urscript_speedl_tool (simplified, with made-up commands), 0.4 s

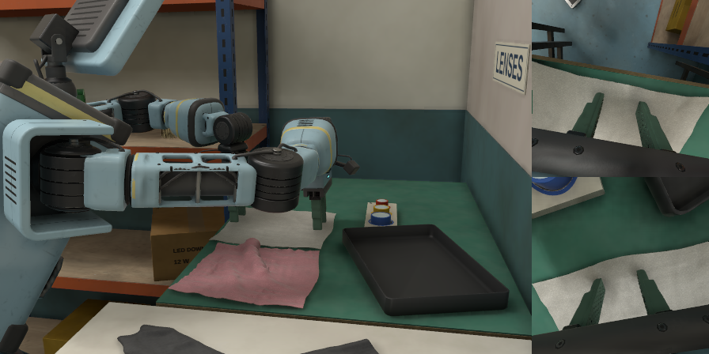R 117 422 1225, 5 100 -2, -27 0 -96, 45. L -76 416 1275, 2 100 -1, 27 0 96, 45. Base. Camera 1245, -1 25 97, 100 2 0

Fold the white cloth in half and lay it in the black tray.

right: speedl(in_tool([-0.001, -0.002, 0.009, 0.00, 0.00, 0.00]), a=5)
right: rq_move(152)
left: speedl(in_tool([0.001, 0.001, 0.008, 0.00, 0.00, 0.00]), a=5)
left: rq_move(152)
set_base([0.000, 0.000, 0.000])
